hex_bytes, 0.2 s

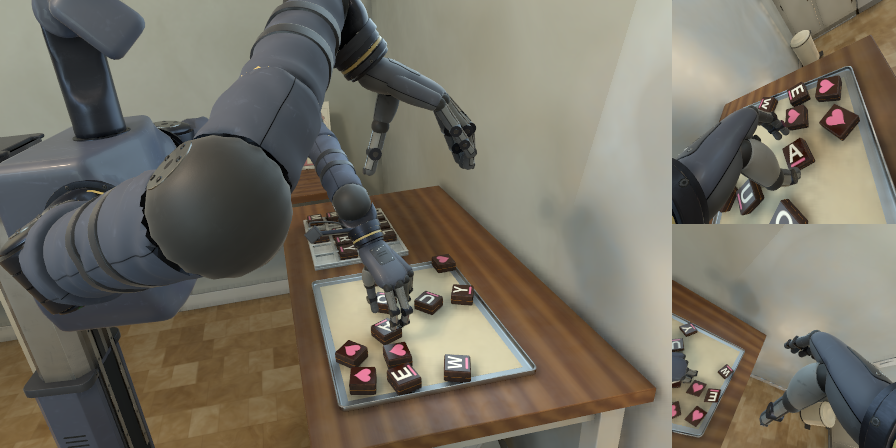R 82 194 606, 0 100 0, 100 0 5, 96, tips 15 -12 123, 21 106 124, 4 106 125, -13 107 122, -28 104 102. L 38 546 782, 0 100 0, -54 0 84, 52, tips 15 -13 124, 23 -81 126, 7 -81 125, -10 -41 66, -21 -39 59. Camera 601, -4 41 91, 99 10 0

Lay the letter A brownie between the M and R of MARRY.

8008008008008008000008008008008008008008008008008008008008008008008027F78948008008008007FF7D780080082880080182E800800800800800800800
